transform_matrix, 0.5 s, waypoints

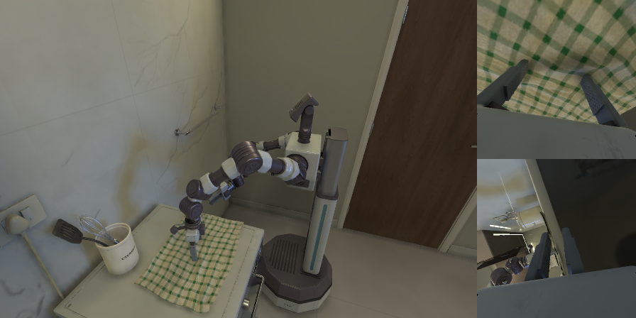R 513 283 855, 45 86 -24, -11 -21 -97, 22. L 418 595 874, 0 0 -100, 32 -95 0, 100. Camera 15 1168 1683, 30 -83 -48, -94 -33 -1
right matrix: 0.884 -0.112 0.454 0.513 -0.468 -0.213 0.858 0.283 0.001 -0.971 -0.240 0.855; gripper: 0.022
left matrix: 0.948 0.319 -0.002 0.418 0.319 -0.948 -0.002 0.595 -0.003 0.001 -1.000 0.874; gripper: 0.100

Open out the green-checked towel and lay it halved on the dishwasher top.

right matrix: 0.884 -0.111 0.453 0.512 -0.467 -0.214 0.858 0.284 0.002 -0.971 -0.241 0.855
left matrix: 0.822 0.569 -0.002 0.418 0.569 -0.822 -0.003 0.598 -0.003 0.002 -1.000 0.873
